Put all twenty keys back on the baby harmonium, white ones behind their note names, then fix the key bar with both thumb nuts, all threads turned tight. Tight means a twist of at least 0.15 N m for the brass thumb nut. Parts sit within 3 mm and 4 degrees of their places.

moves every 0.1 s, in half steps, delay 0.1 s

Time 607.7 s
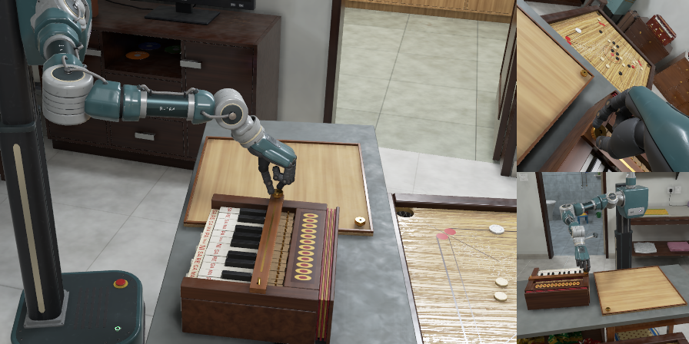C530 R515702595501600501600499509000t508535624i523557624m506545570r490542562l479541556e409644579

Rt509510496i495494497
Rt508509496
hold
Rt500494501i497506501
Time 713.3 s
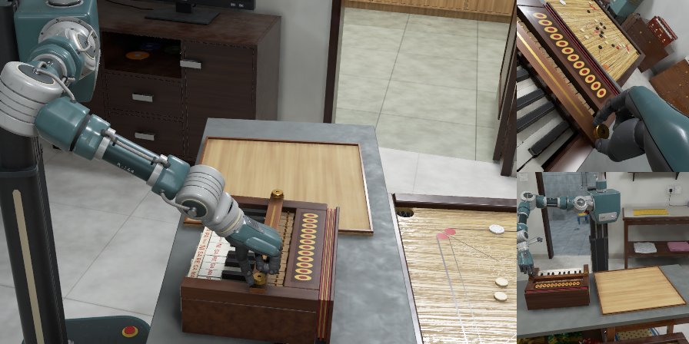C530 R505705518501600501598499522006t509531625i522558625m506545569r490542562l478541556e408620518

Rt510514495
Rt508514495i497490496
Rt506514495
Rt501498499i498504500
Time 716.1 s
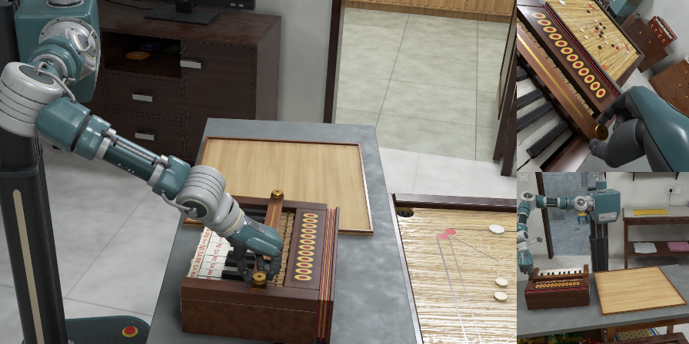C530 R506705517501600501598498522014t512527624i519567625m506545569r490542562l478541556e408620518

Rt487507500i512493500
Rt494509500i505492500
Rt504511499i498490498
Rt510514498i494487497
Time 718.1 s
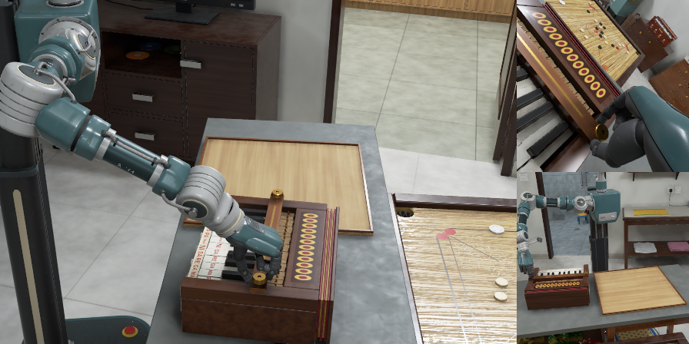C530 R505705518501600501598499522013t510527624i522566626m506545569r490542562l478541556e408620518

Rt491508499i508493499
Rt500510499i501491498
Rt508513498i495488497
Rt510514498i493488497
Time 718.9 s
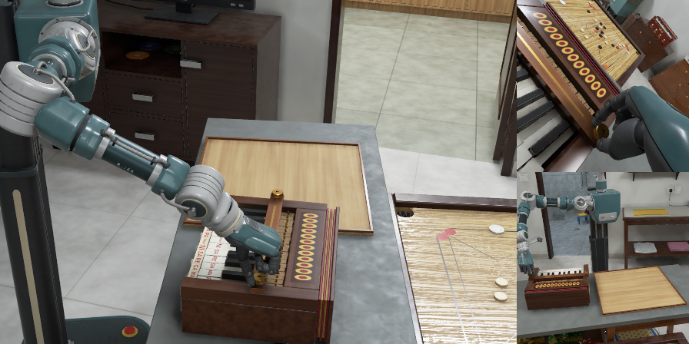C530 R505705518501600501598499522003t505533625i525557625m506545569r490542562l478541556e408620518

Rt512511496i495493496
Ri495492496
Rt510513495i496491496
Rt508514495i497490497
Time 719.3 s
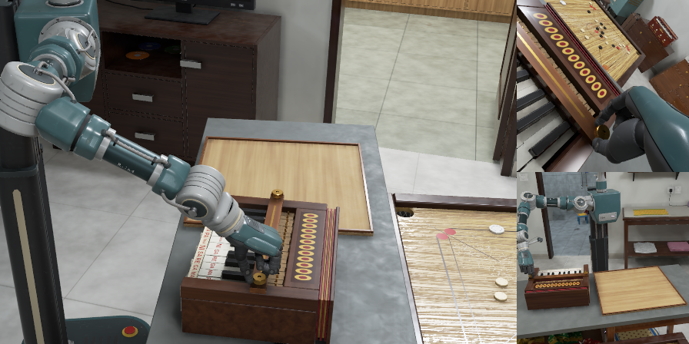C530 R505705518501600501598499522007t514531624i519560625m506545569r490542562l478541556e409620518

hold
Rt501498500i498503501
Rt499495500i498506500
Rt498495500
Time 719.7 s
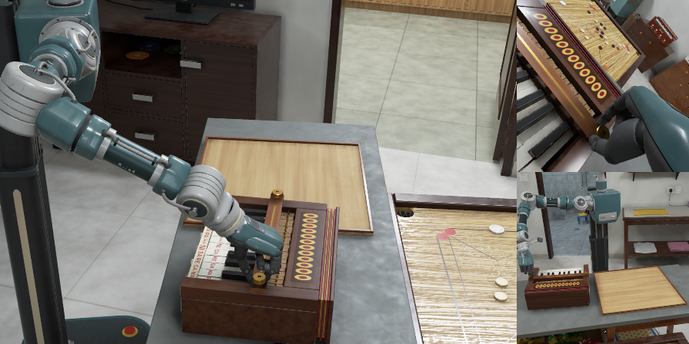C530 R506705518501600501598498522010t518530624i516564626m506545569r490542562l478541556e409620518

Rt493497500i504503500
Rt488501500i510499500
Rt485505500i514495500
Rt489508500i511493500
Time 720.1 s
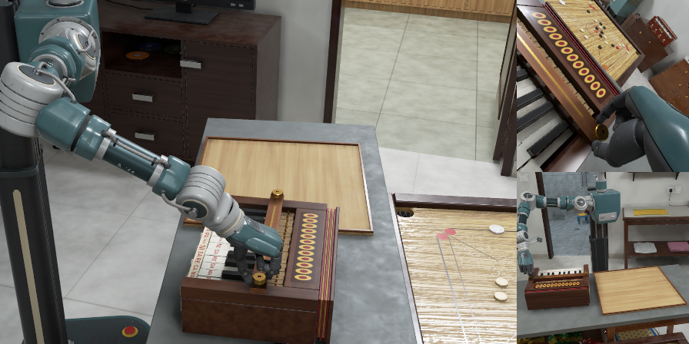C530 R505705518501600501598499522011t506528624i525565626m506545569r490542562l478541556e408620518

Rt497509499i504492499
Rt505512499i497489498
Rt509514498i493487496
Rt511510499i495492498
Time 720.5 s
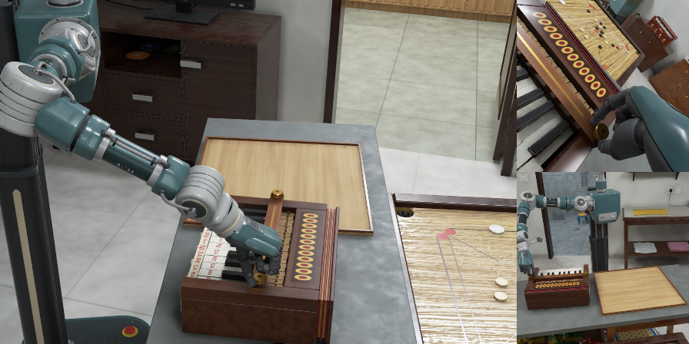C530 R505705517501600501598499522001t503534625i527555625m506545569r490542562l478541556e408620518

Ri495493497
Rt511510498i496494497
Rt510510497i495493497
Rt511511496i495493496
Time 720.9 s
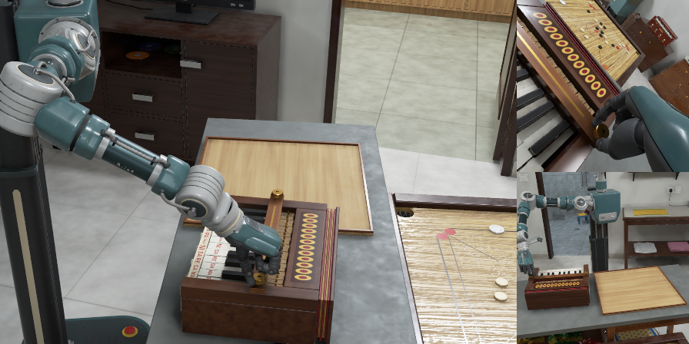C530 R505705518501600501598499522004t507532625i524557625m506545569r490542562l478541556e408620518

Rt511512495i495492496
Rt510513495i495491496
Rt508514496
Rt507514496i498490497
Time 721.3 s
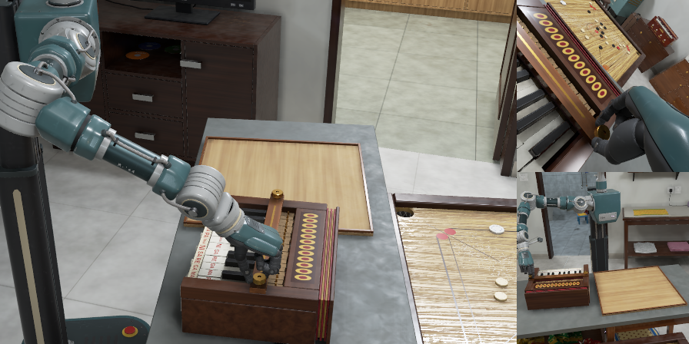C530 R505705518501600501598499522007t515531624i518560625m506545569r490542562l478541556e409620518

Rt502500500i498503501
Rt500496499i498505500
Rt499495500i498506500
Rt496496500i502504500
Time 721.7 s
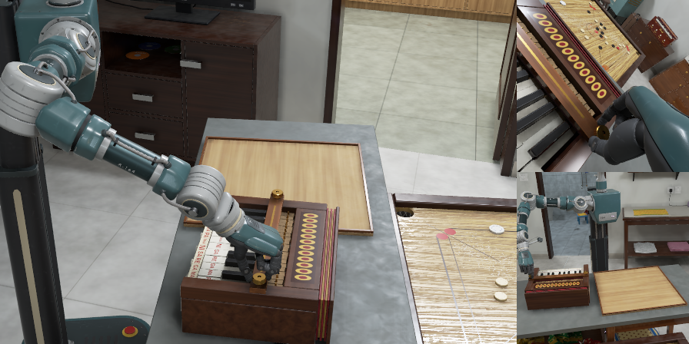C530 R505705518501600501598499522012t517528624i515565626m506545569r490542562l478541556e409620518

Rt490499500i508501500
Rt486504500i513496500
Rt486507500i513493500
Rt493508500i507492500
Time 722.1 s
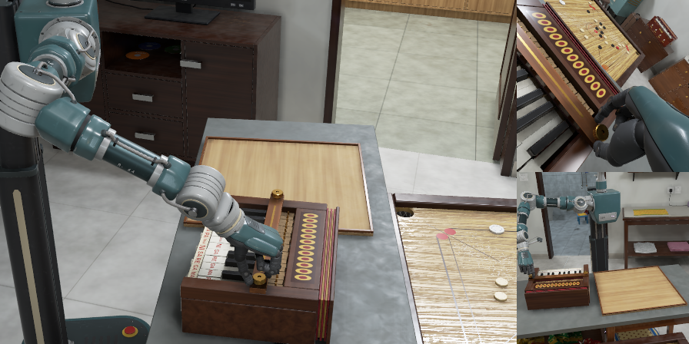C530 R505705518501600501598499522009t504530624i528563626m506545569r490542562l478541556e408620518

Rt502510499i499490498
Rt508513498i493488496
Rt510514497i493488496
Rt510510499i495493498
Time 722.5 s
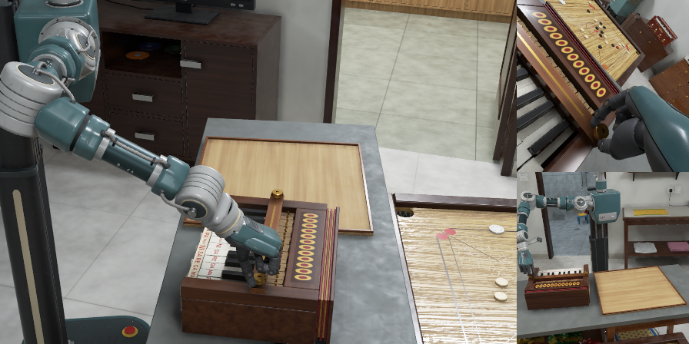C530 R505705517501600501598499522001t503534624i526556625m506545569r490542562l478541556e408620518

Rt510510498
Rt511510498i496494497
Rt511511497i495493497
Rt512511496i495493496
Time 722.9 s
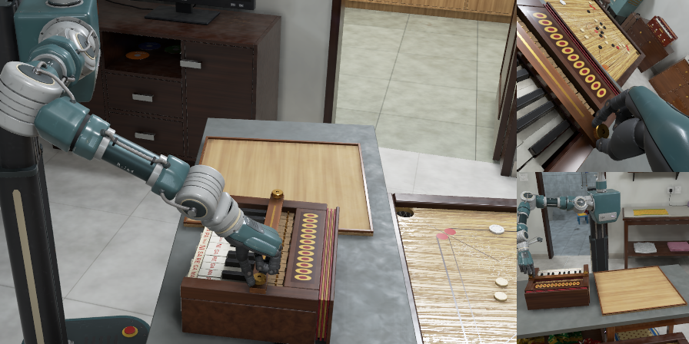C530 R505705518501600501598499522004t507532625i524558625m506545569r490542562l478541556e408620518

Rt511512495i494492496
Rt510513495
Ri497490497
Rt505514496
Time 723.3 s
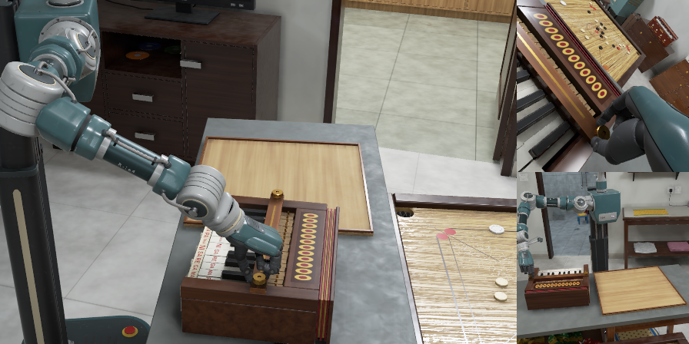C530 R505705518501600501598499522006t517531624i517561625m506545569r490542562l478541556e409620518

Rt500498500i498504501
Rt499495500i499506500
Rt497495500i500506500
Rt492497500i505503500
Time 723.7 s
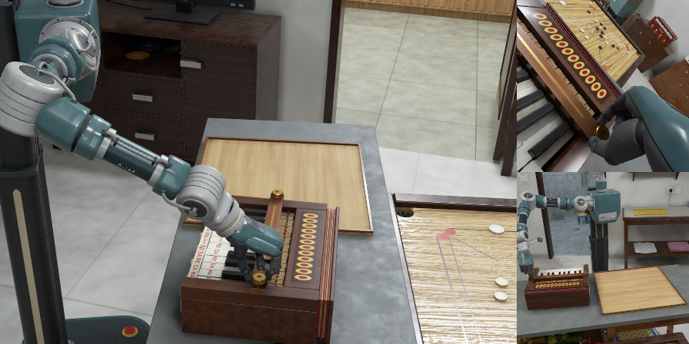C530 R505705518501600501598499522012t517528624i515566626m506545569r490542562l478541556e409620518

Rt487502500i511498500
Rt485506500i513494500
Rt490508500i510493500
Rt498509500i502492499
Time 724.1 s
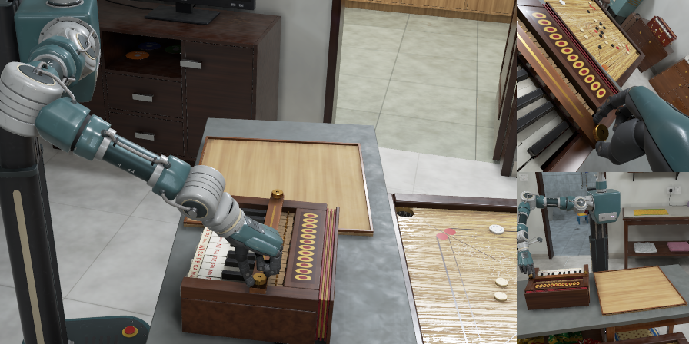C530 R505705518501600501598499522007t501531624i529562626m506545569r490542562l478541556e408620518

Rt506512498i496489497
Rt510514498i493487496
R501500504t511510499i495492498
Rt511510498
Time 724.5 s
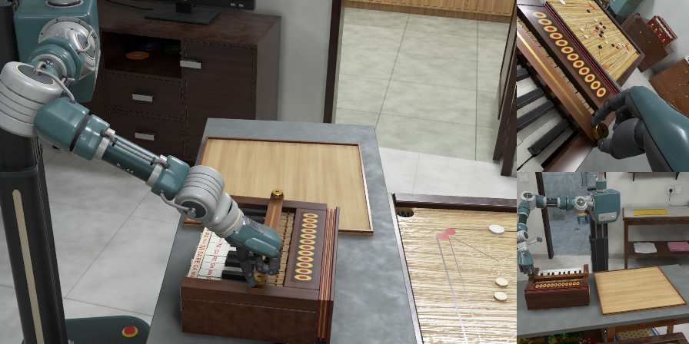C530 R505705517501600501598499522002t503533625i526556625m506545569r490542562l478541556e408620518

Ri496493497
Rt511511496i496493496
Rt511511496i495493496
Rt511512496i494493497
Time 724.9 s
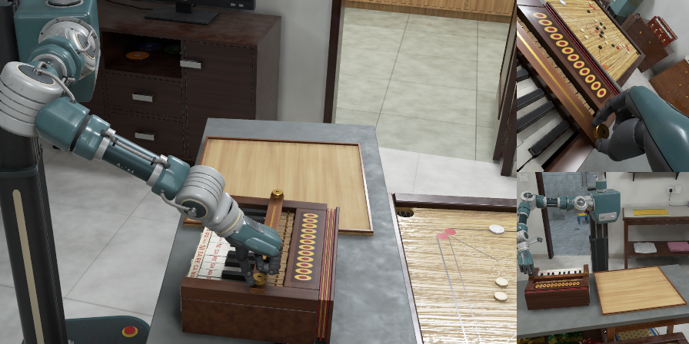C530 R505705518501600501598499522005t508531624i523558625m506545569r490542562l478541556e409620518

Rt510513496
Rt509514496i496490497
hold
Rt501499499i497503500
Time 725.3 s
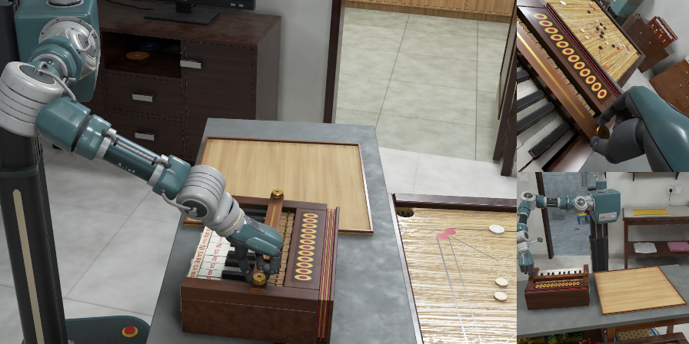C530 R506705518501600501598498522006t518531624i516561626m506545569r490542562l478541556e409620518

Rt500496499i499506500
Rt498495500i499506500
Rt494497500i503504500
Rt489500500i509500500
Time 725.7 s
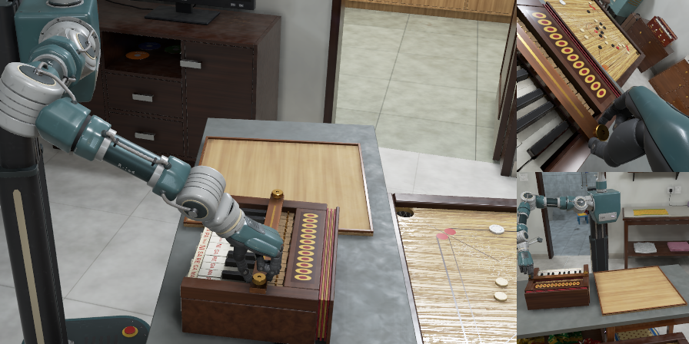C530 R506706517501600501598499522014t516527624i516567626m506545569r490542562l478541556e409620518

Rt485505500i513496500
Rt487507500i512493500
Rt495508499i506492499
Rt504511499i498490498
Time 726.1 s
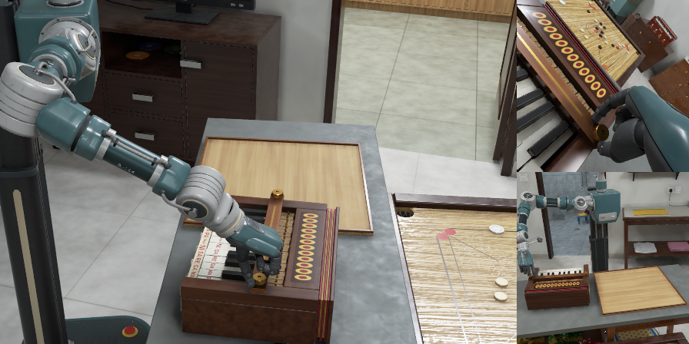C530 R505705518501600501598499522006t500532624i530561626m506545569r490542562l478541556e409620518

Rt510514498i494487497
Rt511511499i494491497
Rt511510499
Rt510510498i495493497
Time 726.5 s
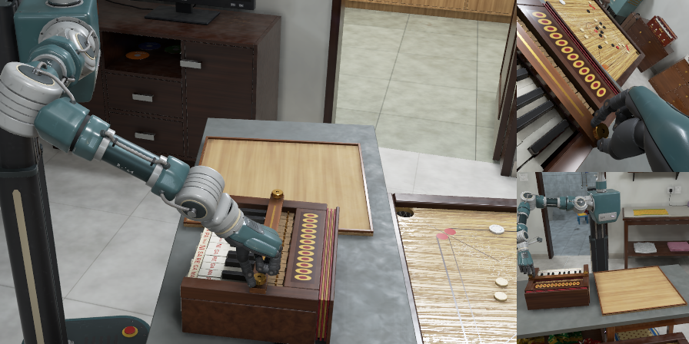C530 R505705518501600501598499522002t505533625i526556625m506545569r490542562l478541556e408620518

Rt510511497
Rt511511496i495493497
Rt511512496i495493497
Rt511513495i495492496
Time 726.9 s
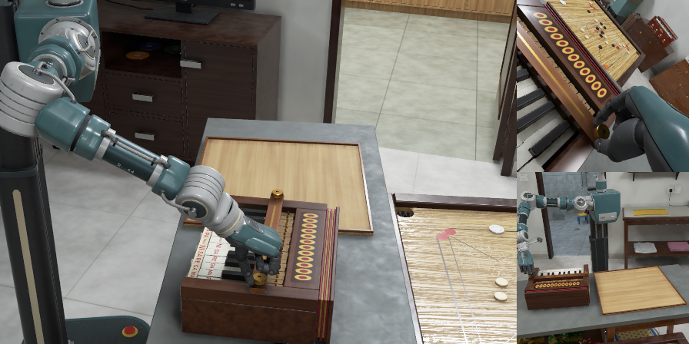C530 R505705518501600501598499522006t510531625i522559626m506545569r490542562l478541556e409620518

Rt509514495i496491496
Rt507514495
Rt502500499i497502500
Rt500497500i498504501
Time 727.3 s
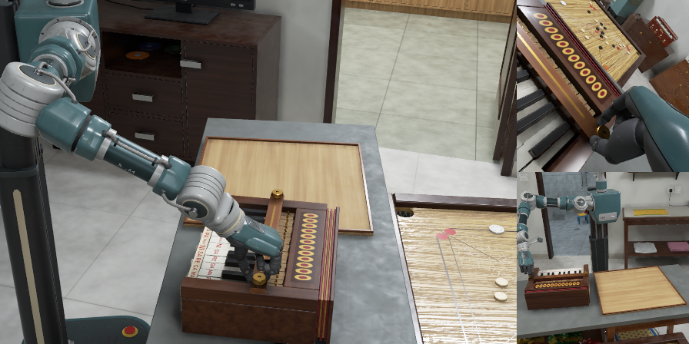C530 R506706518501600501598499522007t518531624i516561625m506545569r490542562l478541556e409620518

Rt499495500i498506500
Rt497496500i501504500
Rt491499500i506502500
Rt486503500i512497500
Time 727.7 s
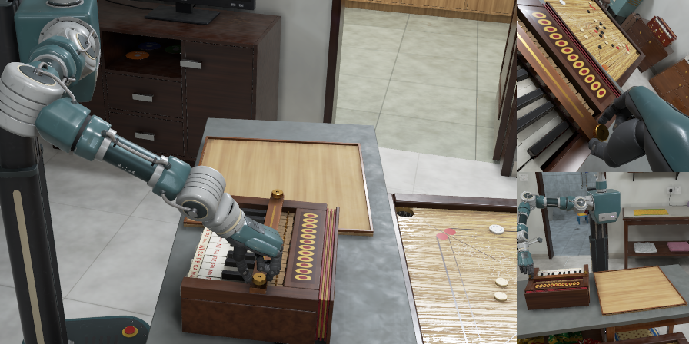C530 R506705518501600501598498522014t514527624i517567626m506545569r490542562l478541556e409620518

Rt485507500i513494500
Rt491508500i508493500
Rt501510499i501491498
Rt508513498i495488497
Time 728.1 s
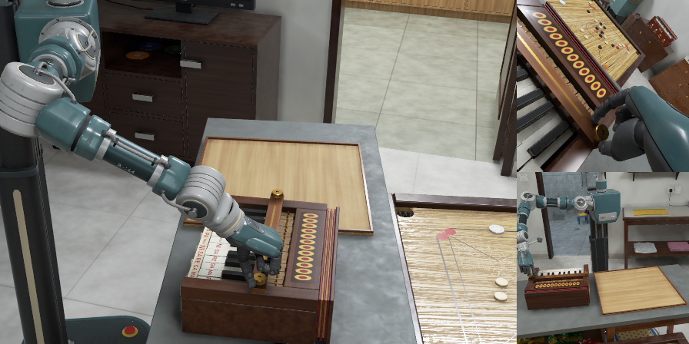C530 R505705518501600501598499522004t501533624i529559626m506545569r490542562l478541556e408620518

Rt511514498i494487496
Rt511510499i495493498
hold
Rt511510498i495494497
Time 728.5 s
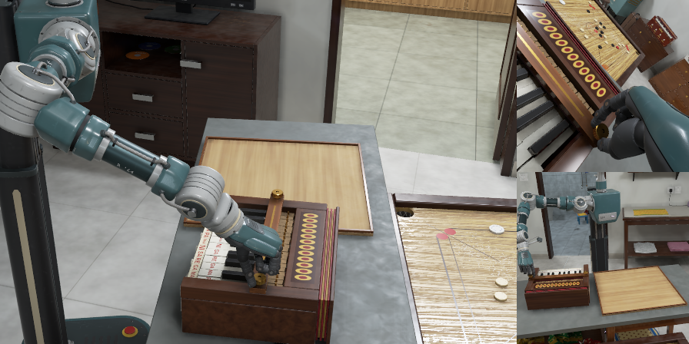C530 R505705518501600501598499522002t504533625i526556625m506545569r490542562l478541556e408620518

Rt511511497i495493497
Rt512511496i495493496
Rt511512495i495492496
Rt510513495i495491496
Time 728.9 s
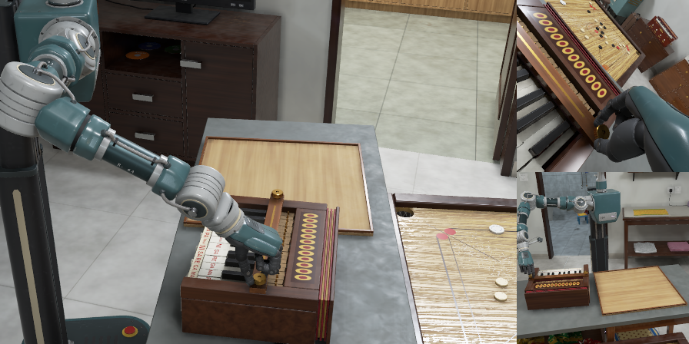C530 R505705518501600501598499522006t511531625i521560625m506545569r490542562l478541556e409620518

Rt509514495i497490497
hold
Rt501499500i499503501
Rt499495500i499506500
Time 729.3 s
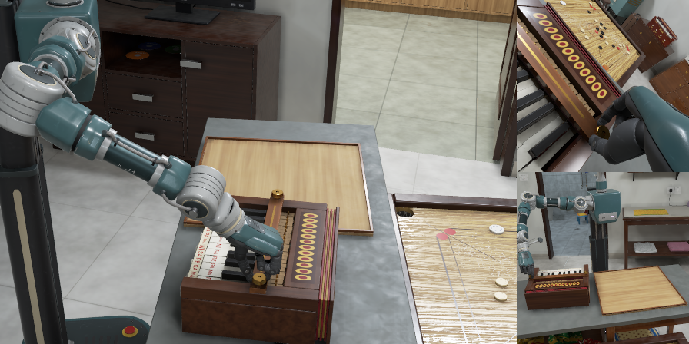C530 R506705518501600501598498522007t519531624i516562626m506545569r490542562l478541556e409620518

Rt497495500
Rt493497500i504503500
Rt488501500i510499500
Rt485505500i513495500
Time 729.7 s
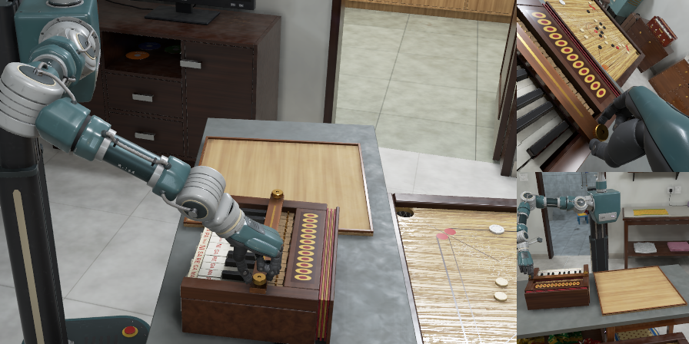C530 R506705518501600501598498522014t512527624i520566626m506545569r490542562l478541556e409620518

Rt488508500i510493500
Rt496509499i503492499
Rt505512499i497489498
Rt510514498i494487496
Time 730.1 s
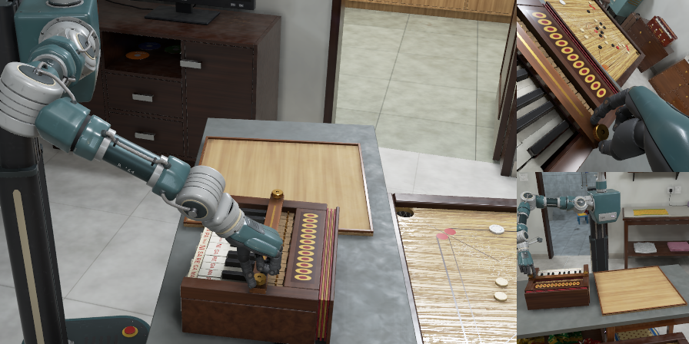C530 R505705517501600501598499522003t501533624i528557625m506545569r490542562l478541556e408620518

Rt511510499i495492498
Rt511510498
Ri496493497
Rt511510497i495493496
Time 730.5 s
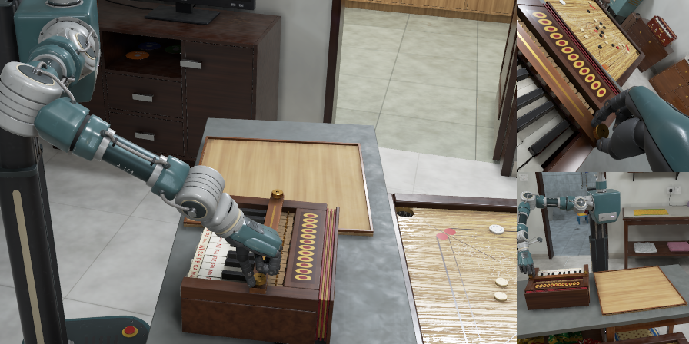C530 R505705518501600501598499522003t505533625i526556626m506545569r490542562l478541556e408620518

Rt511511496i495493496
Rt511512496i494493496
Rt510513496i495491497
Rt509514496i496490497
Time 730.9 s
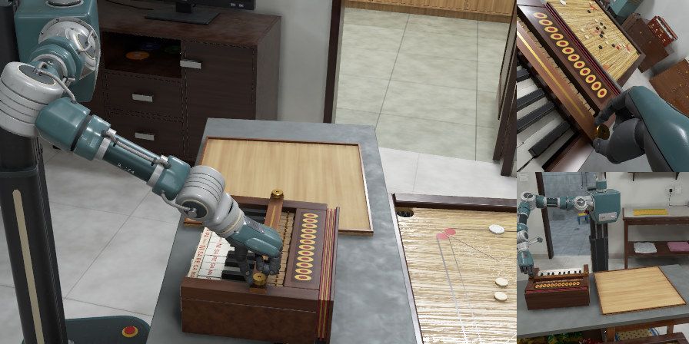C530 R505706518501600501598499522007t513531625i519560625m506545569r490542562l478541556e409620518

Rt507514495
Rt502500499i498502500
Rt500496499i499505500
Rt499495500i499506500
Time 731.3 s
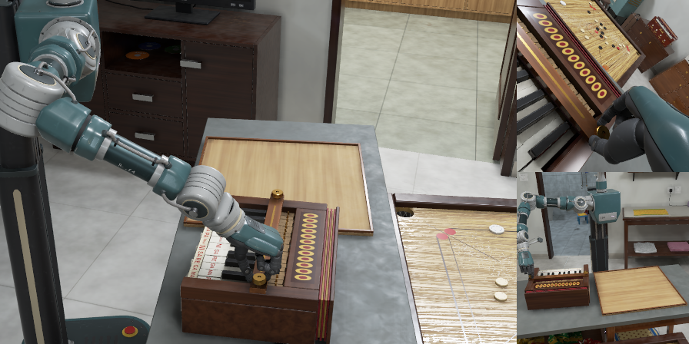C530 R506705518501600501598499522009t518530624i516563626m506545569r490542562l478541556e409620518

Rt496497500i502504500
Rt490500500i508501500
Rt485504500i512496500
Rt485507500i512494500
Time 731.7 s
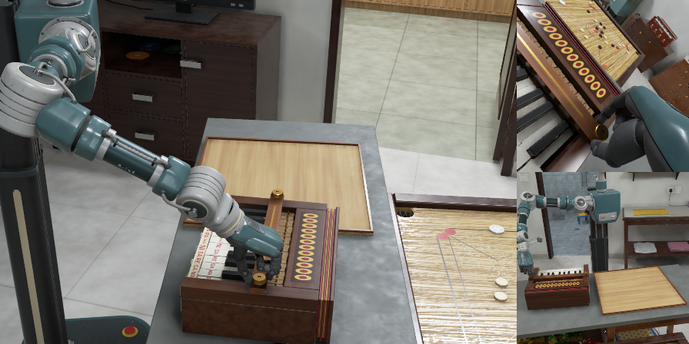C530 R506705518501600501598499522012t508528624i523566626m506545569r490542562l478541556e409620518

Rt493508500i507493500
Rt502510499i499490498
Rt509513498i494487496
Rt510514498i493488496
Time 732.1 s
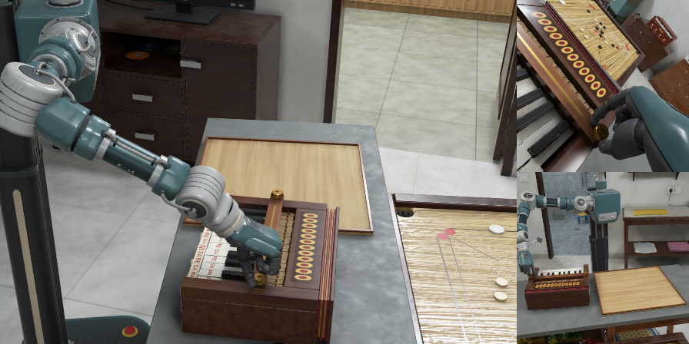C530 R505705517501600501598499522001t502534624i527556625m506545569r490542562l478541556e408620518

Rt511510499i496493498
Rt511510498i496493497
Rt512510497i496493497
Ri495493497
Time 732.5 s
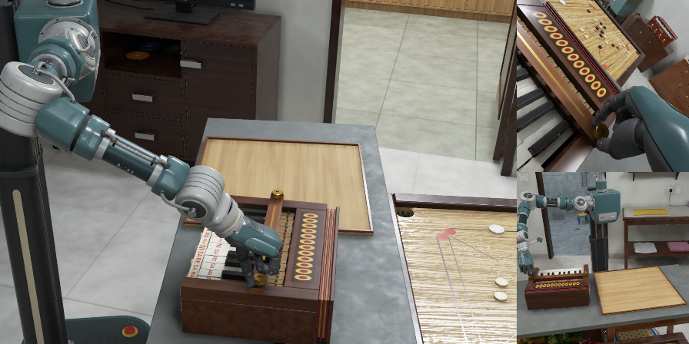C530 R505705518501600501598499522003t506533625i525557625m506545569r490542562l478541556e408620518

Rt511511496i494493496
Rt511513496
Rt510514495i495491496
Rt508514495i497490497
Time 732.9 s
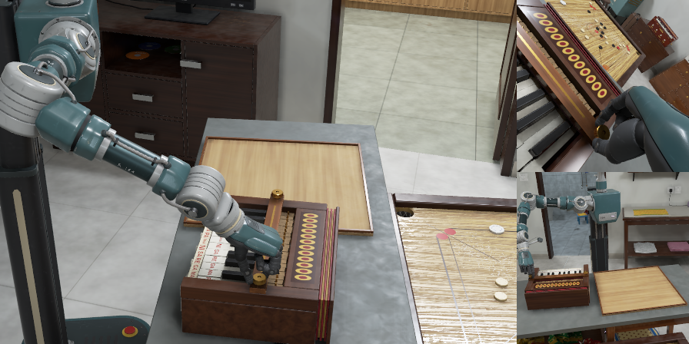C530 R505706518501600501598499522007t514531624i518561625m506545569r490542562l478541556e409620518

hold
Rt500498500i498503501
Rt499494500i499506500
Rt497495500i500505500
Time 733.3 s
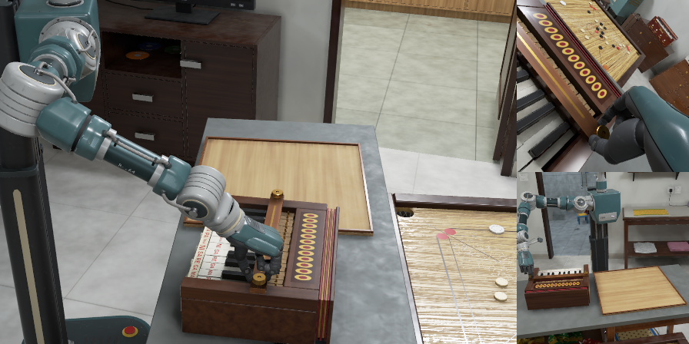C530 R506705518501600501598498522010t518530624i515564626m506545569r490542562l478541556e409620518

Rt492497500i506503500
Rt486502500i511498500
Rt485506500i514494500
Rt490508500i510493500
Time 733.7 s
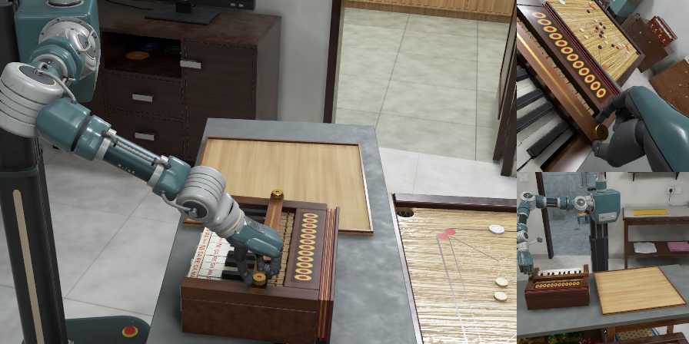C530 R506705518501600501598499522011t505529624i526564626m506545569r490542562l478541556e409620518

Rt498509500i502492499
Rt506512498i495489497
Rt510515498i493487496
Rt511510499i495492498
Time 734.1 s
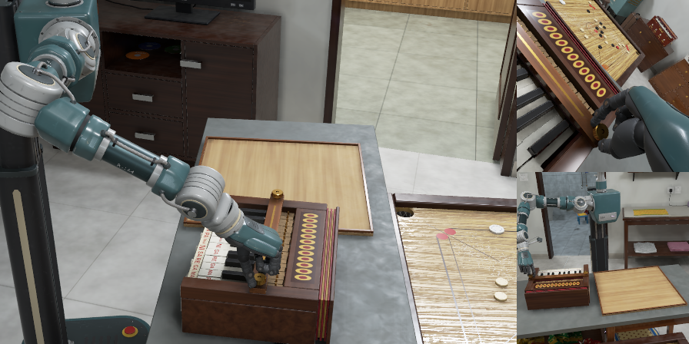C530 R505705517501600501598499522002t503534624i527556625m506545569r490542562l478541556e408620518

Rt511510498
Rt511510497i496493497
Rt510511496i495493496
Rt511511496i495493496
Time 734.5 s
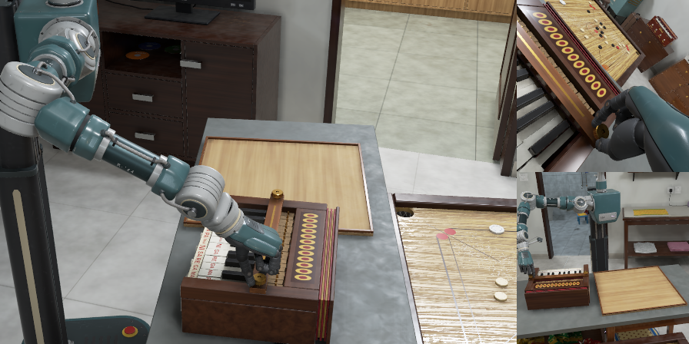C530 R505705518501600501598499522004t507532625i524557625m506545569r490542562l478541556e408620518

Rt511512496i495492496
Rt510513496i495491497
Rt508514496
hold
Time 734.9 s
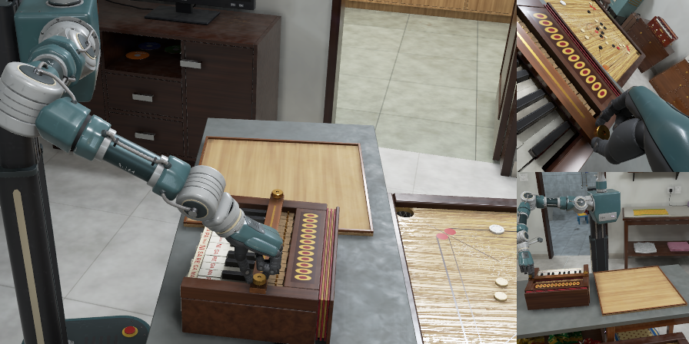C530 R506705518501600501598499522007t516531624i517561626m506545569r490542562l478541556e409620518

Rt501499499i498503500
Rt499496499i498506500
Rt499495500i499506500
Rt495497500i503504500
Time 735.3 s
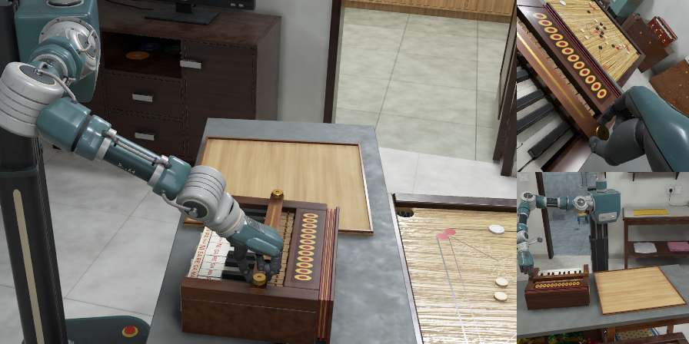C530 R506705518501600501598498522012t517528624i515566626m506545569r490542562l478541556e409620518

Rt489500500i509500500
Rt485505500i513496500
Rt486507500i512493500
Rt494508499i505492499
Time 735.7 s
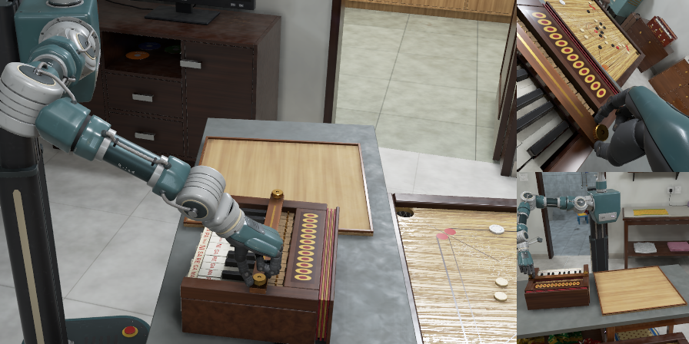C530 R505705518501600501598499522009t502530624i528563626m506545569r490542562l478541556e409620518

Rt504511499i498490498
Rt510514498i494487496
Rt512511499i495491498
Ri496493498
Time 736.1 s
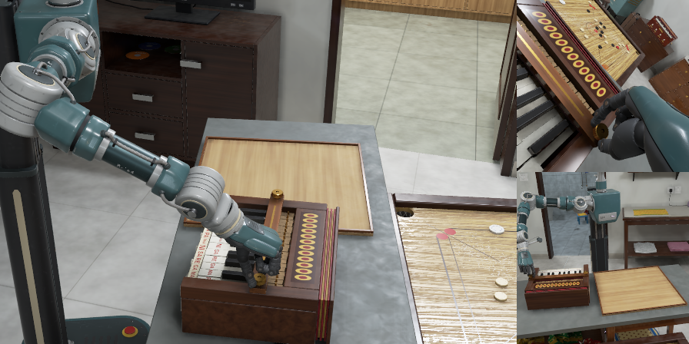C530 R505705517501600501598499522002t503534624i527556625m506545569r490542562l478541556e408620518

Rt510510498i495493497
R501500504t511510497i495493497
Ri494493496
Rt512512496
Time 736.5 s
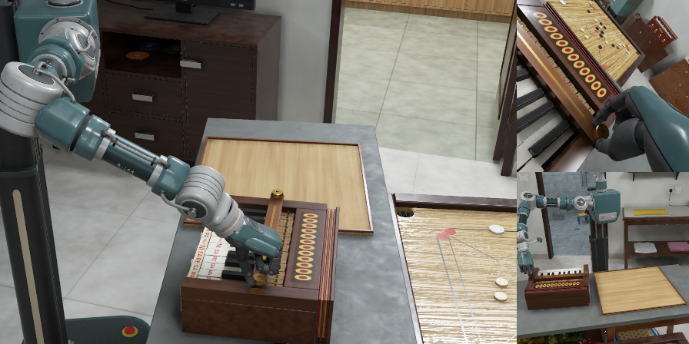C530 R505705518501600501598499522005t508531625i523558625m506545569r490542562l478541556e409620518

Ri495492496
Rt509514495i496491497
Rt507514495
Rt502501499i497502500
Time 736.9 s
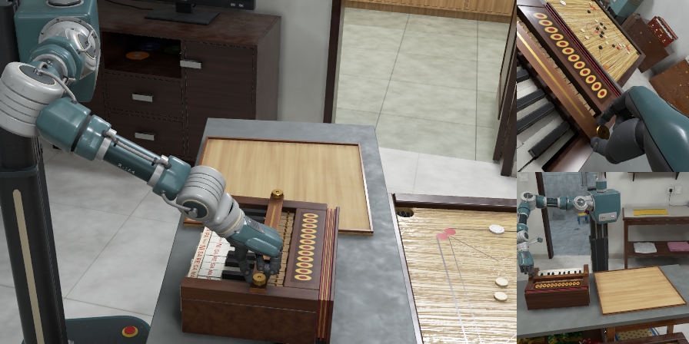C530 R506706518501600501598499522007t517531624i516561625m506545569r490542562l478541556e409620518

Rt500497499i499504500
Rt499495500i499506500
Rt497496500i501504500
Rt492499500i507502500
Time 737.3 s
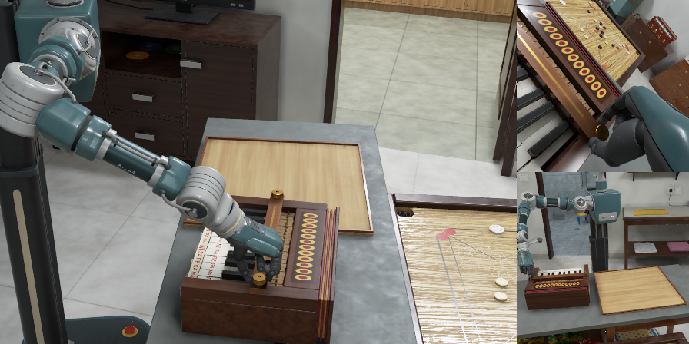C530 R506706518501600501598498522014t517527624i515567625m506545569r490542562l478541556e409620518

Rt486503500i512497500
Rt485507500i513494500
Rt491508500i508492500
Rt500510499i500491499
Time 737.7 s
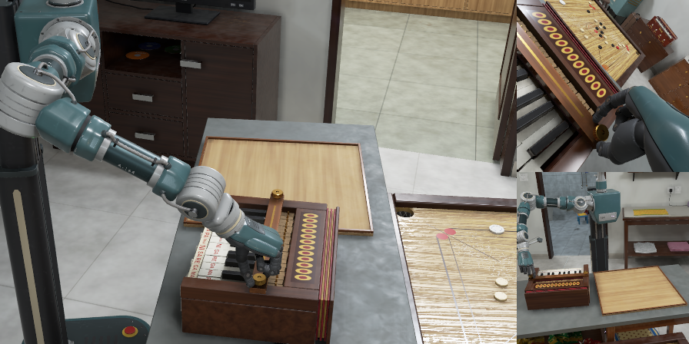C530 R505706518501600501598499522007t501531624i529562626m506545569r490542562l478541556e409620518

Rt508513498i495488497
Rt511514498i494488496
Rt511510499i496493498
Rt511510498i496493497
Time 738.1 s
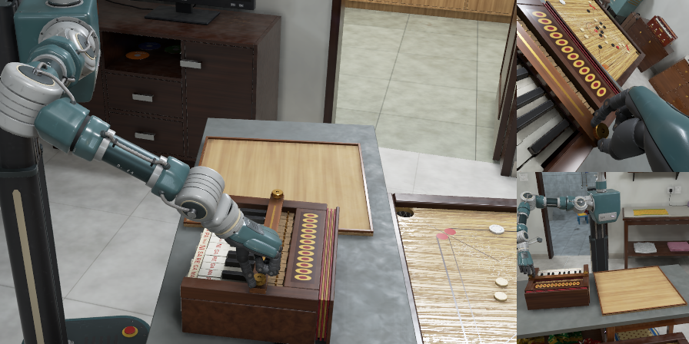C530 R505706517501600501598499522002t504534625i527556625m506545569r490542562l478541556e408620518

Ri495493497
Rt511511497i495493497
Rt511511496i494493496
Rt511512495i494492496
